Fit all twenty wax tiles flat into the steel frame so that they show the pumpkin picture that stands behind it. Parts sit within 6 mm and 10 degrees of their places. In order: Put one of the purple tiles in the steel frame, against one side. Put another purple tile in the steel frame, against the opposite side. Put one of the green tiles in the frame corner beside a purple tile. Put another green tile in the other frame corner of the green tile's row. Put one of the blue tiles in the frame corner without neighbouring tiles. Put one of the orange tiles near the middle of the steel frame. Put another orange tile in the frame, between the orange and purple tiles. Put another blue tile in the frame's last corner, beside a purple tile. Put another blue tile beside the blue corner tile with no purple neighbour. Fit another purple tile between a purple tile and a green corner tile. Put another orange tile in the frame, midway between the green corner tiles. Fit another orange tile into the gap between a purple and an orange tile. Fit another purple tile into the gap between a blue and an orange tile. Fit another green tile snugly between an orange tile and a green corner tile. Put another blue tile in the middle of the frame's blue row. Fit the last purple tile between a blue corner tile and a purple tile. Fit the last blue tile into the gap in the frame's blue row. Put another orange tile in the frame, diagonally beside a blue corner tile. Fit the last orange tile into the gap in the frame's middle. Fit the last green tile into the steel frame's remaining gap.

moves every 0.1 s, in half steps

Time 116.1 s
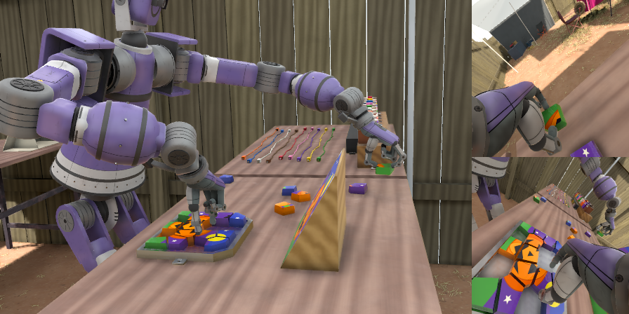C511 R475590513500600500543500590031t515515625i515579625m507543573r490540566e399519479 L597586602501600500412500548023t517480607i517428608m506456564r490459557e523520661

R487470476 L382488435500566502500e488488547
R482476466m500500501 L380496434500568502500e490490531
R476482457 L379500434500568502500e494496517
R473486452 L381498433500566502500e496502507
R472492449 L379502434500568502500e501506496
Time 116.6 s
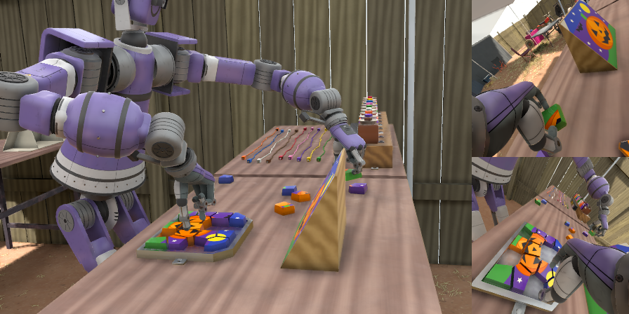C511 R469585503500600500543500590031t515515625i515579625m507543574r490540566e393516479 L567585585501600500454500589023t517480607i517428608m506455563r490458556e521518669

R470492447 L379500432500568502500e503508486
R472492449 L381500433500568502500e506508475
R470494449 L379502432500568502500e509512463
R470496447 L379500434500568502500e511514455
R470498449 L379500432500568502500e512516445
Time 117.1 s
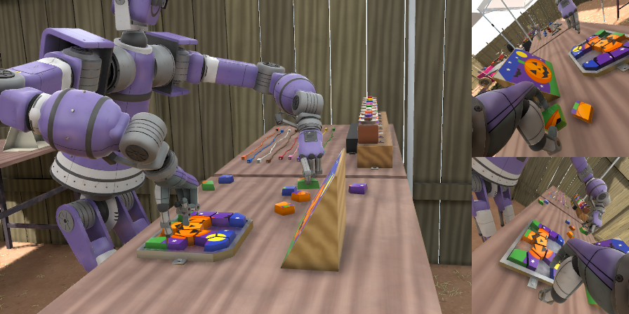C511 R462583490500600500543500590031t515515625i515579625m507543574r490540566e387514480 L536585567500600500512500599023t517480607i517428608m506455563r490458556e523521662

R473496452 L381498433500568500500e513516433
R475494452 L381500433500566500500e510516422
R476496457 L382500435500564502500e505516415
R477496459 L382500435500566502500e500516403
R480498466 L382500435500566502500e494516395
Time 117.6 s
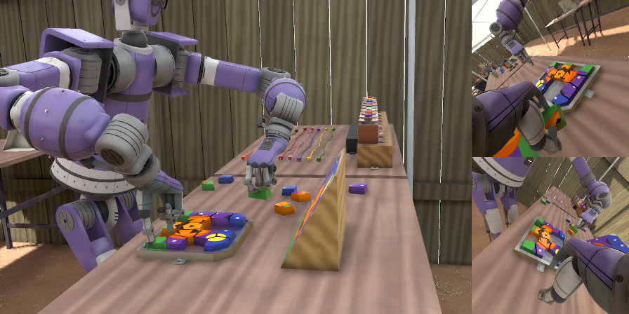C511 R456582479500600500543500590031t515515625i515579625m507543574r490540566e384513481 L506585550500600500566500575023t517480607i517428608m506455563r490458556e525525641

R481498468 L384500435500564500500e485516387
R485498471 L380500434500566500500e475514378
R486498476 L382500435500566500500e462512375
R489498479 L382498435500566500500e448510371
R490498483 L384500435500564500500e434506372
